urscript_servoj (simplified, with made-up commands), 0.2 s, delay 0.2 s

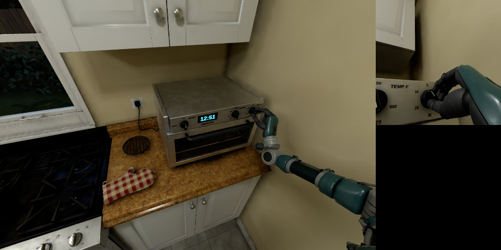R joints 30 71 -54 79 98 58 14, 623 -499 1237, 100 9 -1, 6 -51 86, 7, tips 20 36 125, 24 64 125, 6 53 122, -10 40 59, -21 40 54. Torso joints 881. Base. Head -14 37. Camera 134 -28 1616, 77 -19 -61, -25 -97 0
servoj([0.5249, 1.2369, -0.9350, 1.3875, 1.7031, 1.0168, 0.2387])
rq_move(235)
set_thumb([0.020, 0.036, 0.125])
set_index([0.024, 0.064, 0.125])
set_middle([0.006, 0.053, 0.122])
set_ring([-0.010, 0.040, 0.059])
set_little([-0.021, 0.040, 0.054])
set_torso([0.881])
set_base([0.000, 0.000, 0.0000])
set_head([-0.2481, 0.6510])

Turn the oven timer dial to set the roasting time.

servoj([0.6317, 1.2568, -1.0382, 1.2302, 1.3087, 1.0213, 0.1919])
rq_move(255)
set_thumb([0.020, 0.074, 0.105])
set_index([0.021, 0.046, 0.119])
set_middle([0.005, 0.045, 0.118])
set_ring([-0.010, 0.041, 0.057])
set_little([-0.021, 0.041, 0.052])
set_torso([0.882])
set_base([0.000, 0.000, 0.0002])
